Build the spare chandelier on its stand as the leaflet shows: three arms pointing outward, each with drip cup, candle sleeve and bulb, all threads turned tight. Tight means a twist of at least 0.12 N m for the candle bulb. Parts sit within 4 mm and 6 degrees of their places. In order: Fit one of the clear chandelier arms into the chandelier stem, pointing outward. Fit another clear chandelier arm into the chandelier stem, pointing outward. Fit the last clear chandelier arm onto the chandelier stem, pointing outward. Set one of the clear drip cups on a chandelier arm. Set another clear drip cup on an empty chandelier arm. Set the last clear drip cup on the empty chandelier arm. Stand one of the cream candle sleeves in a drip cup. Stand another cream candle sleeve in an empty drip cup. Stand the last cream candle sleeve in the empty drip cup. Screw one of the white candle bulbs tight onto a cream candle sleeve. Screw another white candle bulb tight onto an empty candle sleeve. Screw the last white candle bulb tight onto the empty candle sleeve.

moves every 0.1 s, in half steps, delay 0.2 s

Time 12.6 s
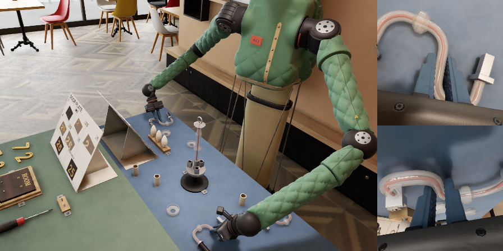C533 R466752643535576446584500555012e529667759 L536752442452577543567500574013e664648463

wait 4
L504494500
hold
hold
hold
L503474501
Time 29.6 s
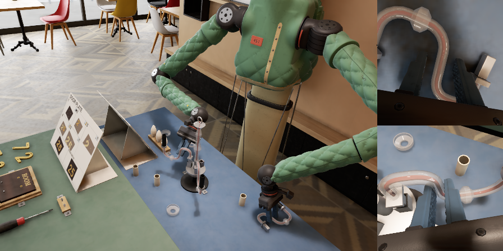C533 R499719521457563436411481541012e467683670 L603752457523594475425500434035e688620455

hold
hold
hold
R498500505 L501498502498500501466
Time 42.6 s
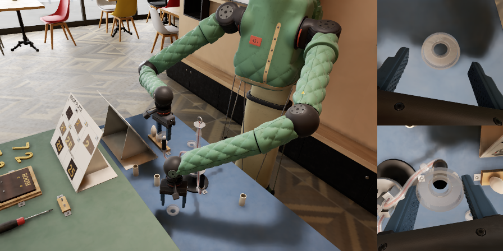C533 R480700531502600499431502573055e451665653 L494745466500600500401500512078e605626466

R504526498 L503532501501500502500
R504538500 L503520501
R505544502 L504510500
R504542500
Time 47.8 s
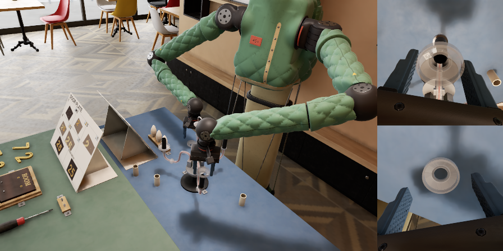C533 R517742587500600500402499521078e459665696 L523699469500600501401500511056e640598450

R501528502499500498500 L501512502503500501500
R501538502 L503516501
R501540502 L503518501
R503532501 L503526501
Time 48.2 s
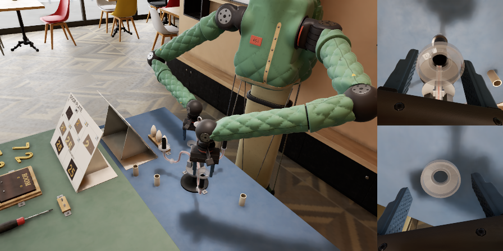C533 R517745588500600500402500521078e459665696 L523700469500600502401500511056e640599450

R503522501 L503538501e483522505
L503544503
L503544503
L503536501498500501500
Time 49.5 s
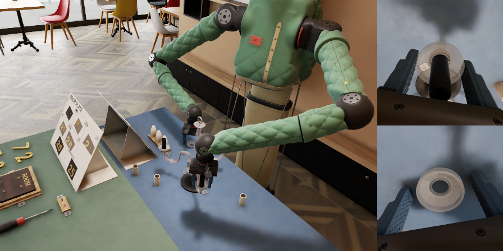C533 R517753588501600500402501521070e461667696 L523716470500600502401499512056e637607451

R502498499498500501490
R503498501500500500490
hold
hold
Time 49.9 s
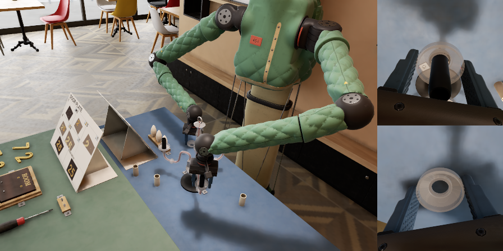C533 R517753588500600500402500521056e461667697 L523716470500600502401499511056e637607451

hold
hold
hold
L503498501500500500516
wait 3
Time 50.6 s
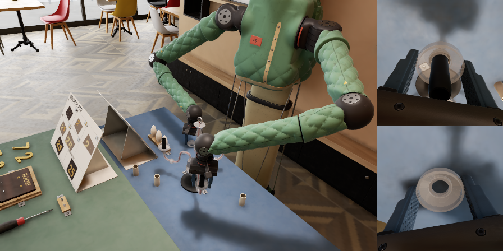C533 R517753588500600500402500521056e461667696 L523716470500600502401499512066e637607451

R502486499 L503486501
R502466499 L504466500
R506442493 L501444502502498499500
R512420484 L495424504503496501500e492468497
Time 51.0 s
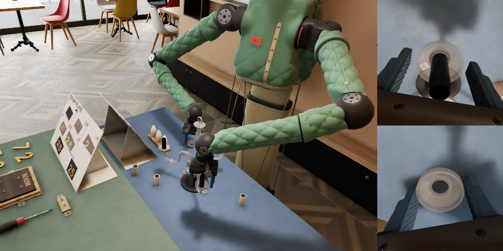C533 R517751588500600500402500521056e461667696 L523715470500600502401500512072e637607451

R520410472500494500500 L482416519504492500500
R525408463500484500500 L463420540508484499500
R528406453501476502500 L442436556513478499500
R529414450503470501500e483510416 L429466562513478501500
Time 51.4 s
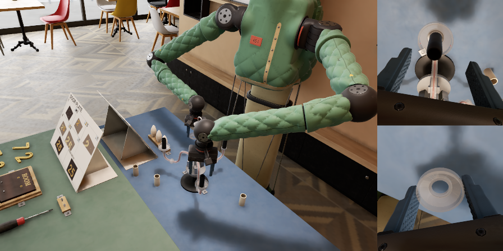C533 R520734583500600499402500518056e458665693 L520699473500600505400499506072e638599450

R532416444502466499500 L420494567513478501480
R533418442500466500500 L419520564513478501500
R537420440501466502500 L422540556512476502500e416548532
R543424438501466502500 L428558551512476503500
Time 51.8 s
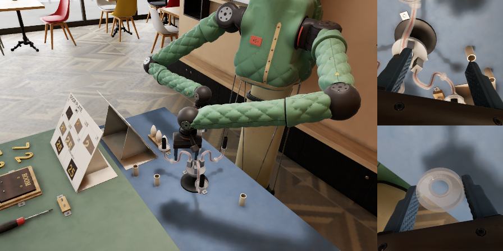C533 R526715571500600500400500494056e455667677 L503694486498599514401500489060e625600453

R547432434501466502500 L438568547512478503500
R555444430498466501500 L446576546511478504500
R563458429498466501500 L448580545511478506500
R571472428500466500500 L449586544511476506500
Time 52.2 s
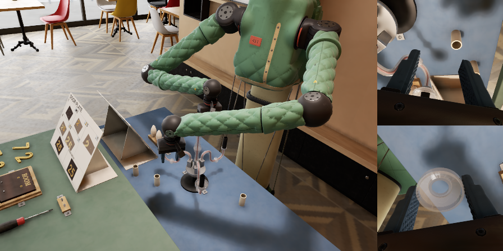C533 R535700557499600500405499468056e455671653 L487707497494597523404501472052e610611460

R568486435500472500500e519492389 L459578535509480507500
R565500448498480501500e502466399 L466572532507484506500
R548510464498490501500e489454424 L477556523504490505500
R530516478e484456448 L489544514
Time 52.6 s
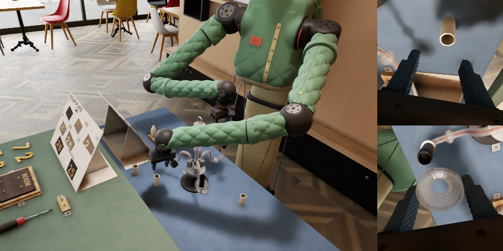C533 R548695543498600499414498449056e461672626 L477724505488595529409501458052e601627468

R518514490e486468473 L496524506499498503500
L502508504
L503498501
hold
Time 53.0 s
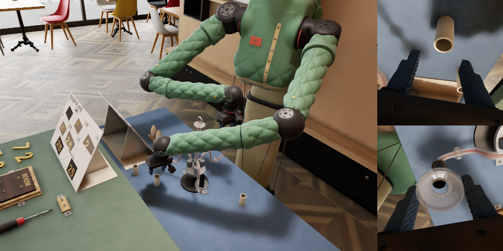C533 R555698537498600499417498445056e459664613 L473734509484594530411500454052e597634473

hold
hold
R504506500 L502512499
R504514500 L501528497
R503516501 L502538499
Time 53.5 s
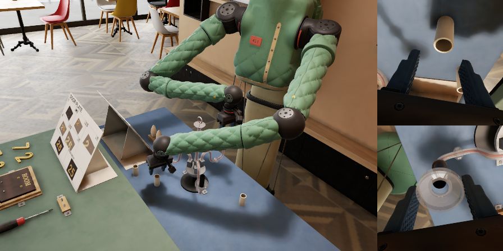C533 R555698537498600499417498445056e458664613 L473734509484594530411500454052e597634473

R503516501 L502538499
R503528501 L503532501
R503538501 L503522501
R503544501
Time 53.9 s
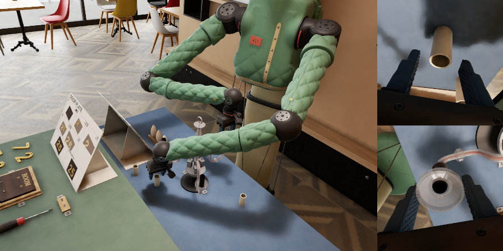C533 R555702537498600499417498445056e459665615 L472743508484594530411500454052e596639476

R502546499 L504500500
R502540499
R503532501
R503516501
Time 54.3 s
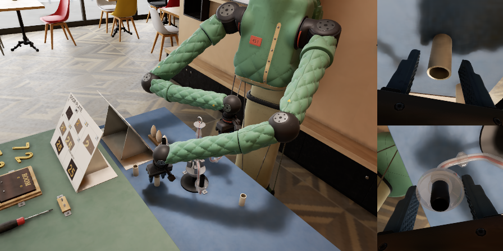C533 R555712537498600499417498445056e460668618 L473746508484594530411500454052e596641477

hold
hold
L503496501500500500460
L503496501500500500460
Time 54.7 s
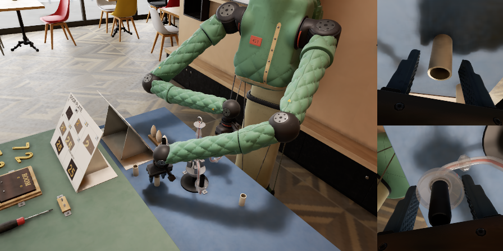C533 R555716537498600499417498445056e461669619 L473746508484594530411500454052e596641477

L503496501500500500460
L503496501500500500460
L503496501500500500473
hold
hold
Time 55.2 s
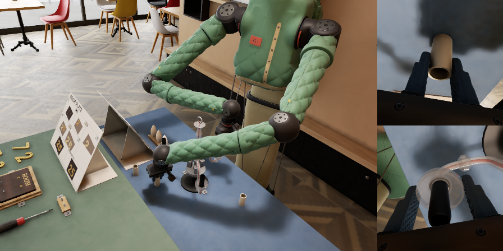C533 R554716537498600499417498445056e461669619 L473746508484594530411500454026e596641477

hold
R503500501503498501516
hold
R504498500500500500500
hold
R503486501 L503486501
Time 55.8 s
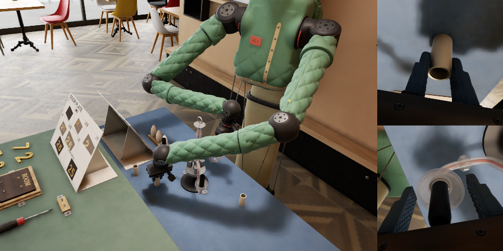C533 R554717537498600500417498444072e461669618 L473746508484594530411500454026e596641477

R503468501 L504464500
R501444502500502500500 L508438494
R499422503500508500500 L518416486
R489412505497516499500e480470494 L530406478
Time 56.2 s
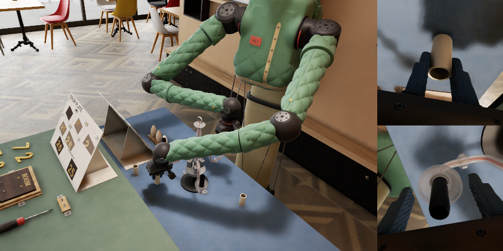C533 R554712537498600499417498445072e460668618 L473741508484594530412500453026e597639476

R475416507497526499500e462450499 L538406472
R463424510497534497500e454438509 L544408466502500499500
R456436510495538498500e459452527 L549412461
R449448509495538498500 L552412460
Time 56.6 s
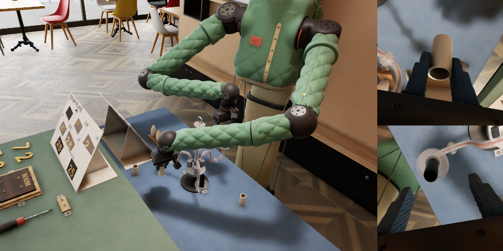C533 R550694538499600497409498458072e456662616 L479721503484594530412500453026e604628467

R443458510496538500500 L556412458e552454469
R438466507496538500500 L557416456e553458472
R434472505496538500500 L559420455502500499500e557464475
R433478501496538500500 L562426453e562468477
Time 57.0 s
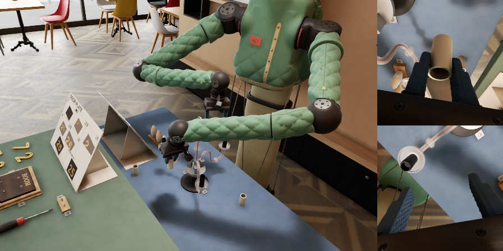C533 R540684540499600494402498482072e448654625 L489705495484594530412500453026e618616458

R433482496494536501500 L569434448e566474480
R431486493495536502480 L574452446502502499500e567482484
R431490487495538502500 L583474444e569492487
R433494481495538502500 L580494448502500499500e564502492
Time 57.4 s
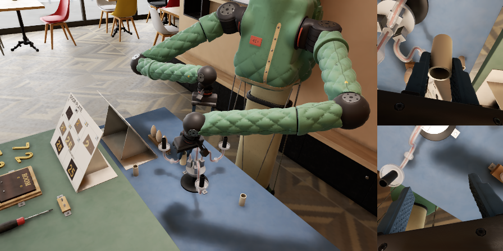C533 R522679540497599490401499515072e443650637 L504688482484594531412500453026e634607452

R433496477495538502500 L570508454e555508496
R433502472495538502500 L552518469
R434508470495538502500 L533522481
R437514471495536504500 L515518494
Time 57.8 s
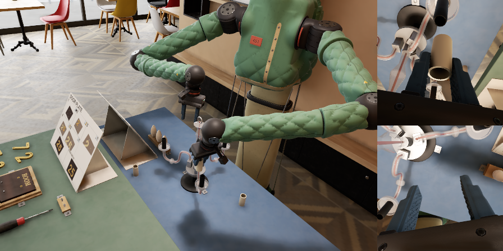C533 R507679536493599488410499543052e441647644 L520688472484593532411501453026e650605449

R437520471495536504500 L505508498
R438526473493538505500
R443530475493538505500
R445534478495538504500
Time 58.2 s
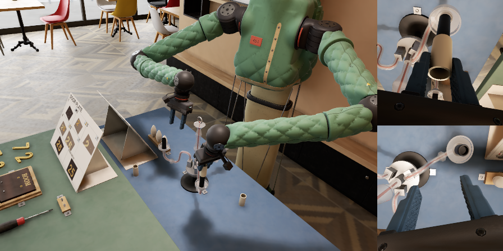C533 R492683529487598487425499567052e442648646 L523691470485593532411501454026e654606449

R446538482496538506500e509514490
R445542485496538506500
R450544489496536506500
R451548493498536505500
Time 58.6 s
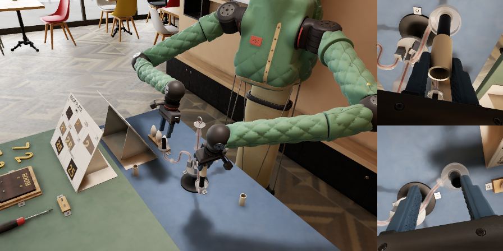C533 R479691524480597489448499585052e443651646 L523691470485593532411501454026e654606449

R452548495498536505500
R452548495497538508500
R454550498497538508500
R454552500499538507500
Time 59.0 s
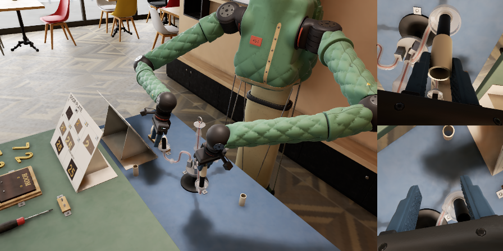C533 R468703522474596494474499597052e446656647 L523691470485593532411501454026e654606449

R455552502498536505500e515522480
R453556503499536507500e515522480
R451560504501536506500e518524477
R453564503500530504500
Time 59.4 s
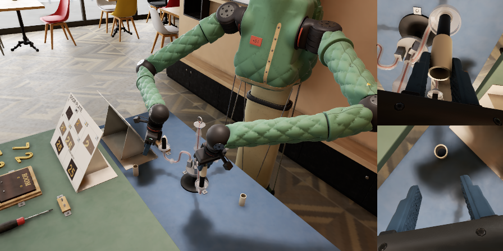C533 R458714522470595500499499600052e449661646 L523691470485593532411501454026e654606449

R458562503500520504500
R467554505499512503500
R480538504
R490522502
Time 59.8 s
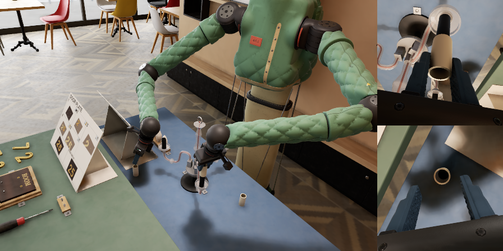C533 R447730522467594509523499597052e452666644 L523691470485593532411501454026e654606449

R496506502
hold
hold
hold
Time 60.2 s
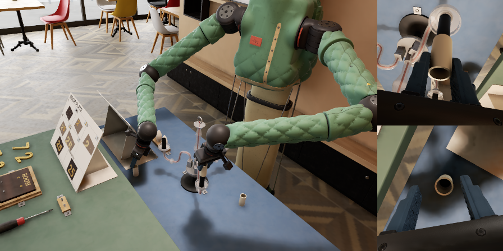C533 R444734523467594508524500597052e454667644 L523691470485593532411501454026e654606449

R502512504 L501504502
R502528505501500502500 L502510504
R502538505e510510483 L502514504
R502538504 L503514501
R503532501 L503524501
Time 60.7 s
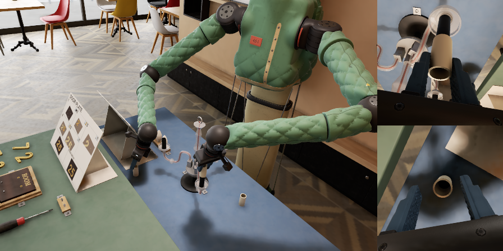C533 R444738523467594508524500597052e454669644 L522693470485593532411501454026e654607450

R503522501 L503534503
R503510501 L503542503
R503500501 L501540502
L501536502
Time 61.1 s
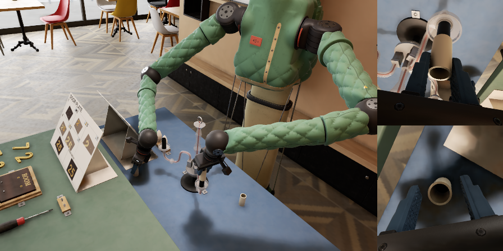C533 R444745524467594509524500597052e456670644 L523699470485593532411502454026e653610450

L503526501
L503514501
hold
hold
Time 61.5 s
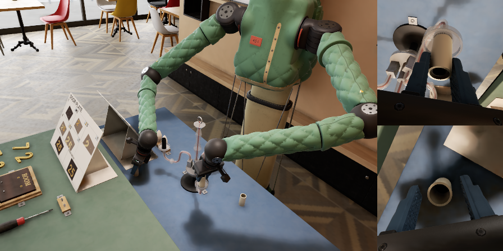C533 R444746523466594509524500597052e456671644 L522707470485593532411501454026e652615451

R503496501500500500460
R503496501500500500460
R502496499500500500460
R500498500500500500460
R501498502500500500490
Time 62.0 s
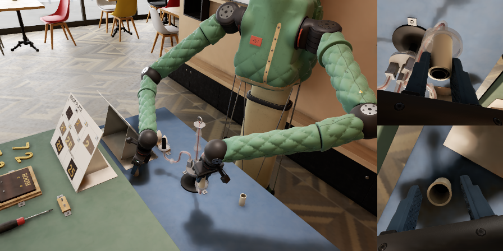C533 R444746524467594509524500597042e456671644 L522708470485593532411501454026e651615451

R501498502500500500490
R503498501500500500490
hold
L503498501
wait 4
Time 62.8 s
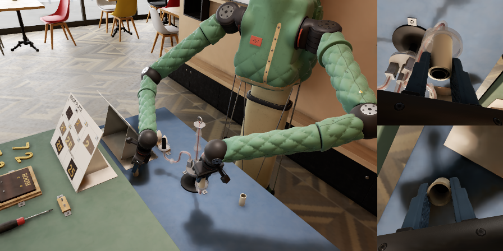C533 R444746523467594509524500597026e456671644 L522708470485593532411501454026e651615451

L503498501500500500520
hold
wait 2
R504486498 L504486498
R507468495 L506470493
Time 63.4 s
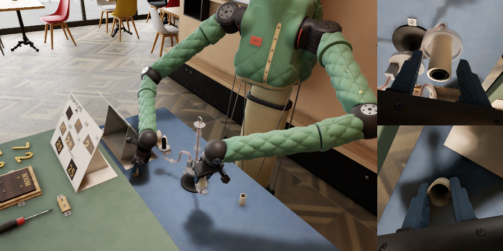C533 R444746523467594509524500597026e456671644 L522708470485593532411501454046e652615451

R513446485 L516458491
R524430474500498500500e495486463 L532454493
R532418464500492500500e492482456 L554462498497506499500
R537414460500482500500e492480456 L580474504492516497500e544474496
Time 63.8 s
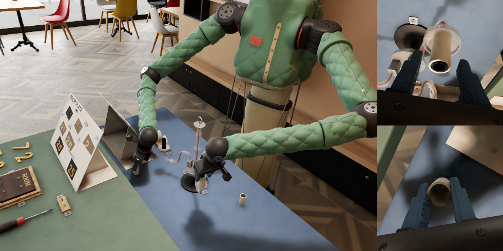C533 R445740522467594508524500597026e455670643 L524703469485593532411501453046e654612450

R539412459500472500500e491476458 L595492513487522495500
R540410463500468500500e488472462 L598514520484526494500
R538410468500468500500e487472464 L589538524482530495506
R539408474499468498500e486472469 L580556524482530495500
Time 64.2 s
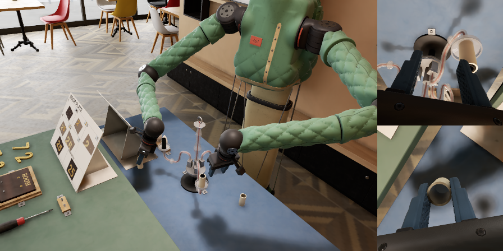C533 R453722513466594504511500599026e452664637 L539697469489595528407501462046e666606449

R538408488499468498500e485470480 L574566524482530495500
R538406503499468498500e482466493 L568570525483530496500
R536414523500468500500e478466510 L562568523482528499500
R538424547500468500500 L560572522482528499500
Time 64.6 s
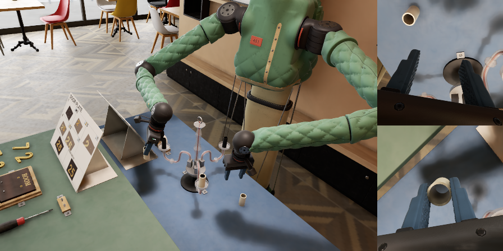C533 R461702507467594495486500599026e448657633 L558709474498599516401500485052e675606450

R540446566499470498500 L547570519485524500500
R543470579499468498500 L534564513487520501500
R541498574501474497500 L521550508492512501500e484522503
R535520561501482497500 L511538504496506500500e481520502
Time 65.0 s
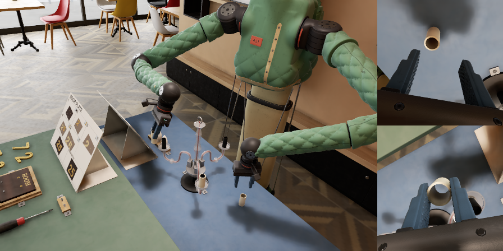C533 R470686516469594486462501592026e443650642 L570726478500600504400500505052e679612452

R527530541502488499500 L503522501e486518502
R517530523500494500500 Le487510501
R509520511
L503498501
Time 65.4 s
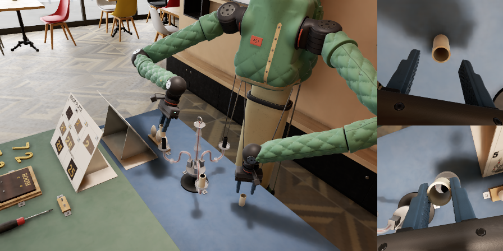C533 R477687529472594482448501586026e442649654 L573734479500600500401500512052e679616452

hold
hold
hold
hold
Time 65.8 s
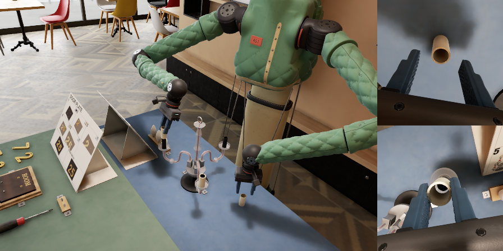C533 R479691530473594481447501585026e442650656 L573735479500600500401500512052e679616452

hold
R501498502 L499498503
hold
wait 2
R502504504 L502512504
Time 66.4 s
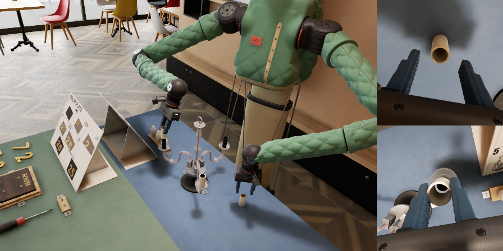C533 R479691531473594481447501585026e442650656 L573735480500600500401500512052e678616452

R502512504 L502528504
R503514501 L502540504
R503514501 L502542504e477526503
R503524501 L501534502e478516501
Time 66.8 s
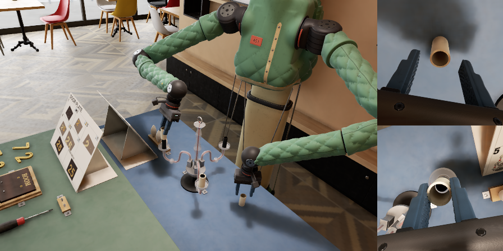C533 R479693531472594481447501585026e442650656 L573739480500600500401500512052e677618453

R503534501 L500522500
R503540501e507512495 L501508502
R503542503
R503534503
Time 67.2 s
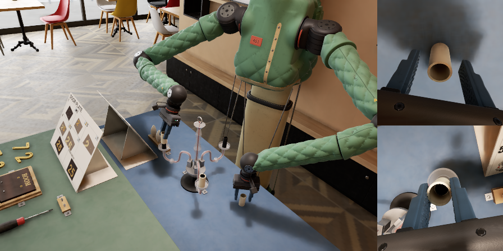C533 R479699530473594481447501585026e444653657 L573746480500600500401500512052e675621453

R503526501
R500512500
R503504501
hold
